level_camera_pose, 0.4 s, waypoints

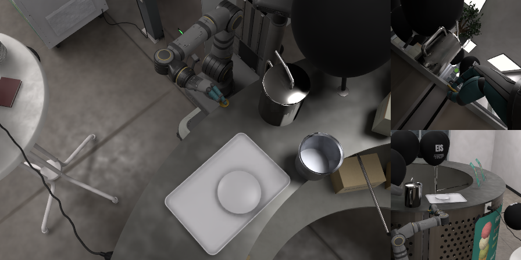R 14 1053 494, 65 60 -46, 39 -79 -47, 3, tips 14 29 103, 14 52 105, 5 37 58. Camera 2329, -6 93 36, 100 6 0
R504763374565560454539421453003t500500500i500500500m500500500

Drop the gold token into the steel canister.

R504763373565560454540421453000t500501500i500494499m500500499
